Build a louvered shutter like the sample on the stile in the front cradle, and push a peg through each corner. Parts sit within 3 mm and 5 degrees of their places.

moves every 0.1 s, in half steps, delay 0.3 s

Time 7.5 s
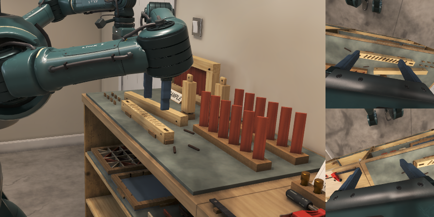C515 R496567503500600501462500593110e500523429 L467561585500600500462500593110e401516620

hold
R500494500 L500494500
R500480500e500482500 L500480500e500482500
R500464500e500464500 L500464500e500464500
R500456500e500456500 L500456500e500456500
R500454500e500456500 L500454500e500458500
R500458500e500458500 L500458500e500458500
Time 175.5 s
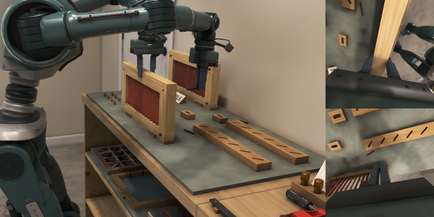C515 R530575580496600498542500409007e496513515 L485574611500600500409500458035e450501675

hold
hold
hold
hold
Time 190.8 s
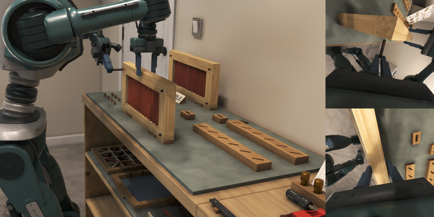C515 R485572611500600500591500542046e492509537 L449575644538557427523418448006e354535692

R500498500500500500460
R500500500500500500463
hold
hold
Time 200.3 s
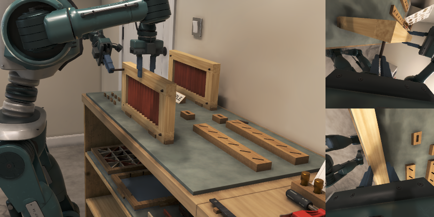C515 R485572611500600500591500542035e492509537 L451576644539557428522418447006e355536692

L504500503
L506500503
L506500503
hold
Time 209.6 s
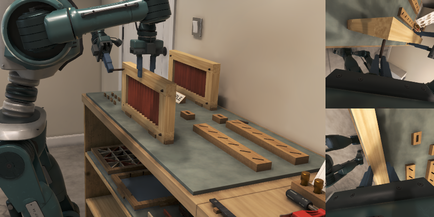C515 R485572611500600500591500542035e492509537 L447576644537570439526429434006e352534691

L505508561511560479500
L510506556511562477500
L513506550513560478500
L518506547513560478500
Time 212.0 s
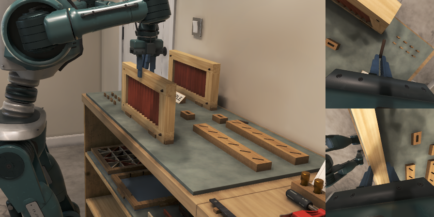C515 R485572611500600500591500542035e492509537 L484577672489599493439499579006e420515699

L482498481
hold
L500500500500500502500
L500500500
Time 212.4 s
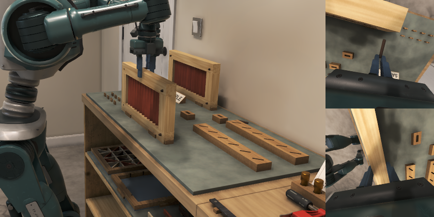C515 R485572611500600500591500542035e492509537 L485576662497600499458500591006e421514698

hold
hold
hold
L493502495497502506500
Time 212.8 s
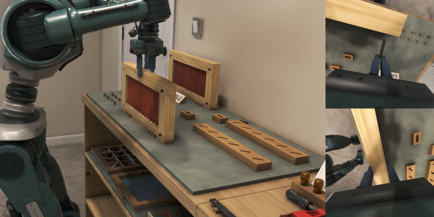C515 R485572611500600500591500542035e492509537 L485576662496600499458499591006e421514698

L487504490494506511500
L489504492495504509500
L494502497
L496500499
L496500499
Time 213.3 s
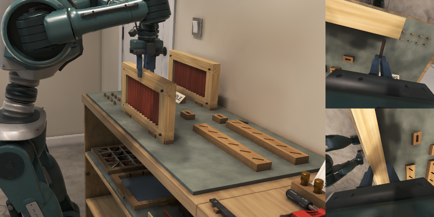C515 R485572611500600500591500542035e492509537 L483576660491600497460500592006e422514698

hold
L498500500
L496500497
hold
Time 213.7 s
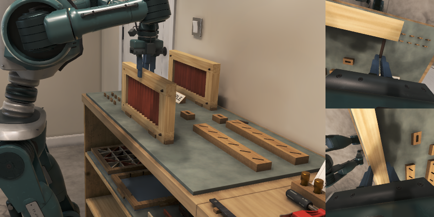C515 R485572611500600500591500542035e492509537 L482576660490599496460500592006e422514698

L498500500
L498500500
hold
L496500497
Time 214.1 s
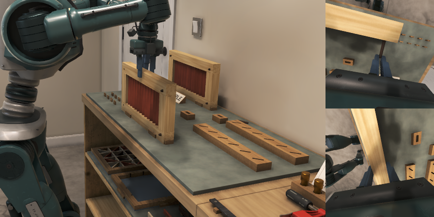C515 R485572611500600500591500542035e492509537 L482576660491599496460500592006e421514698

hold
L496500499
hold
L496500499
L494500497
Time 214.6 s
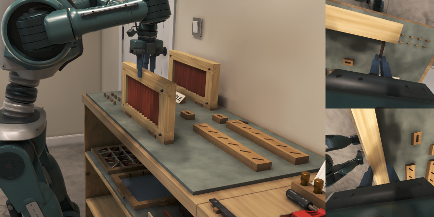C515 R485572611500600500591500542035e492509537 L481576659491599496460500592006e421514698

L492500497
L494500497
hold
hold
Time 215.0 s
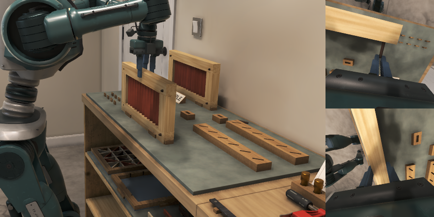C515 R485572611500600500590500543035e492509537 L481576659491599496460500592006e420514699

L490500497
L485500494500500500500
L481500493
L481500491500500498500
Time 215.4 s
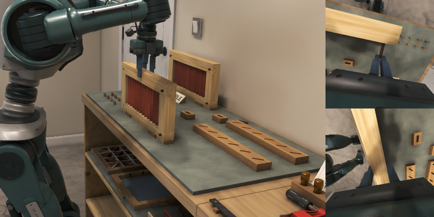C515 R485572611500600500590500543035e492509537 L480576659491600496460500592006e420514699

L481500491
L481500493
L483500494502502500500
L483500494
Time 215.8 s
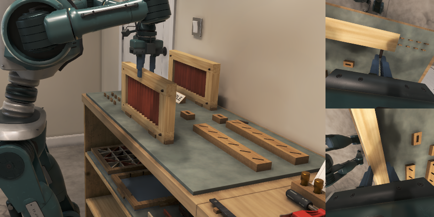C515 R485572611500600500590500543035e492509537 L476576657493600496460500591006e417515700

L481500493
L481500493
hold
L494500497
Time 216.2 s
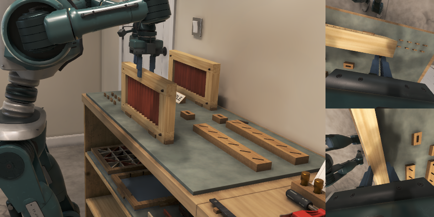C515 R485572611500600500590500543035e492509537 L473576656493600497460500592006e415515700

hold
hold
R502500500500502500515 L498500500500500500510
L500500500
hold
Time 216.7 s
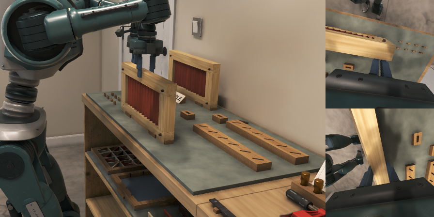C515 R485572611500600500590500543035e492509537 L472576655493600497460500592006e414515701

hold
hold
hold
hold
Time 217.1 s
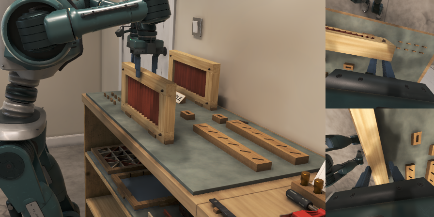C515 R485572611500600500591500542050e492509537 L472576655493600497460500592016e414515701

R500476500 L521500511
R500452500 L542500520500496500500
R500444500 L543502522500476498500e519492493
R500452500 L534504519503454496500e511494495
R500470500 L526502518505440495500e500496500
L520504517503434494500e498496500
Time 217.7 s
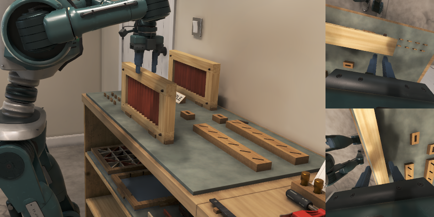C515 R485566611500600500591500542050e491505536 L478576658493600497457500590016e418515699

L518504515503434494500e496498501
L516504514503436496500
L516504514501434496500
L516504514499434494500
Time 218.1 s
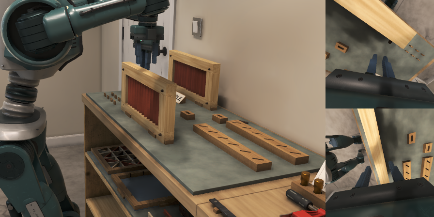C515 R485560611500600500591500542050e490503536 L483577662498600497421500562016e418514699

L514504514499434494500
L512502512499434496500
L512502512497432495500
L514502512497432495500e498496500
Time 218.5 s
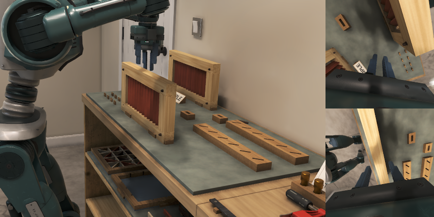C515 R485560611500600500591500542050e490503536 L487578665503600498401503516016e417515700

L512502512497434495500e498494500
L513502510495434493500e498498500
L510504512493434495500
L510502512493434495500
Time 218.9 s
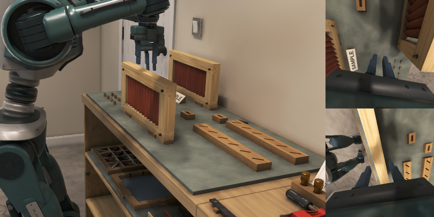C515 R485560611500600500591500542050e490503536 L489578668507600498406506465016e417515700

L513502510493434495500
L513502510491436495500
L511502510490434497500
L511502510490434497500
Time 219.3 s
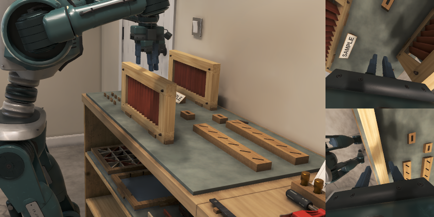C515 R485560611500600500591500542050e490504536 L492579670512599498435507424016e416515700

L511502510488436496500e496498501
L510502512486434496500e494494501
L511502510486436496500
L511504510486436496500
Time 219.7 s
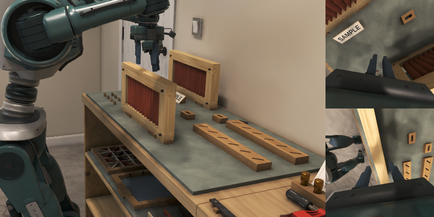C515 R485560611500600500591500542050e490503536 L495579672516599498480501402016e415516700

L510504512486436496500
L511502510484436498500
L511502510484434498500
L511504510484436498500
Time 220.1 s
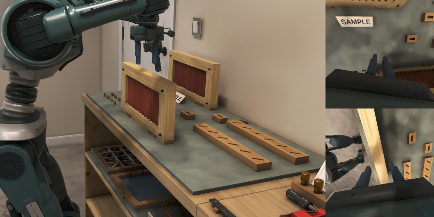C515 R485560611500600500591500542050e490503536 L497580675521598497529491405016e414516701

L511504510482436497500
L510502512482436497500e500500500
L510502512480436497500e498494500
L513504510480436497500e500500500
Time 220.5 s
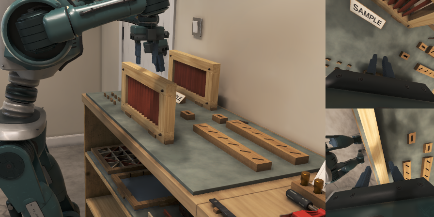C515 R485560611500600500591500542050e490503536 L499581677525597496570479432016e414517701

L512504512480436499500e496502501
L510504512478438499500
L510504512478438499500
L510504514478438499500
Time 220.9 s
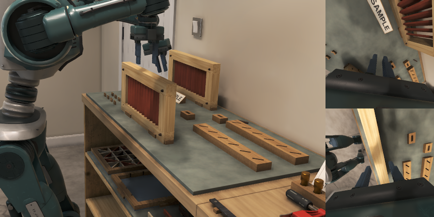C515 R485560611500600500591500542050e490503536 L502581679529596495593471477016e414517701

L512504514476438499500
L514504512476438501500
L514504512476438501500
L514504514474438500500
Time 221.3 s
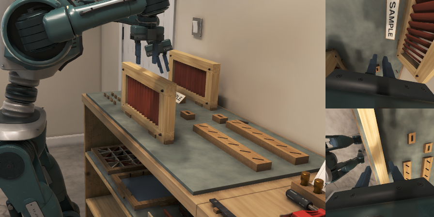C515 R485560611500600500591500542050e490503536 L504582682533594493592470527016e413518701

L514506516474440500500
L514506516474440500500e504498499
L516506516472440500500e504496499
L520506519473444502500
